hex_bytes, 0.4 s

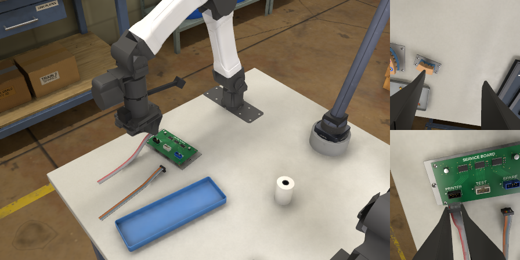R -121 683 766, -1 100 -1, 74 0 -67, 17. L 255 616 278, -3 100 -2, 65 1 -76, 75. Camera 742, -1 67 74, 100 2 0

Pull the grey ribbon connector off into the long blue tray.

83E8087B17F9836800EC2800800800800800800000
